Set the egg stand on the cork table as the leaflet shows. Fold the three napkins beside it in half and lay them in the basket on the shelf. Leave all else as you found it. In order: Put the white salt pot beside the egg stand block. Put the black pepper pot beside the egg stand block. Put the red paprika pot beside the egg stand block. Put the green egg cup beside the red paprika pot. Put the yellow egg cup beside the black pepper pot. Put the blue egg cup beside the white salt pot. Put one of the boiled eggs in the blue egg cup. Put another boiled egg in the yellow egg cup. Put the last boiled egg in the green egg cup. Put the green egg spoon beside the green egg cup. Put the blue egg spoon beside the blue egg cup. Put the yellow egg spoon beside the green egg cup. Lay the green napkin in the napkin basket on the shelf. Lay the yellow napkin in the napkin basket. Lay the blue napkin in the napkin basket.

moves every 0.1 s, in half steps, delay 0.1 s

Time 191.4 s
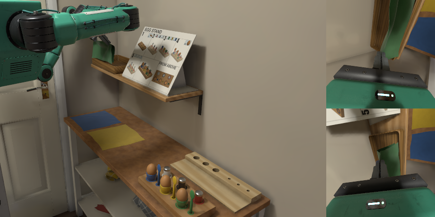C521 R421561659555573540441568457002e456520571 L395562696555574540441568456002e330598632

R543492527496500507500 L541490527498500507500
R539496526496500507500 L539494526496500507500
R539498526496500507500 L539498526494500508500
R539502526496500507500 L539500526494500508500
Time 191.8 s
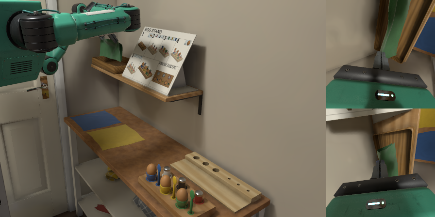C521 R431560666550578537437563454002e458520570 L405560703550578537437563454002e336589637

R541504526496500507500 L539502526495500506500e518458520
R539504526494500508500 L537504527495500506500
R539504526494500508500 L538504529496500507500
R539504526495500506500 L537504527496500507500
